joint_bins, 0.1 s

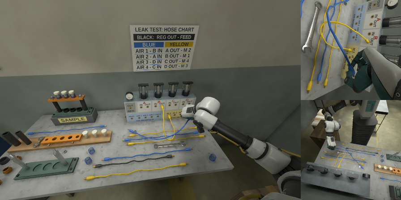R joints -1 67 121 44 -67 -21, 455 -459 1018, 22 -56 -80, 77 60 -21, 3, tips 20 34 107, 18 59 108, 7 45 62, -11 44 55, -22 42 51. Torso joints 378. Base. Head -22 33. Camera 83 -39 1498, 77 -31 -56, -38 -93 0

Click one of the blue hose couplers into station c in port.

135 127 123 146 137 103 0 128 128 128 128 128 128 128 128 128 128 128 128 128 128 128 128 128 128 128 128 128
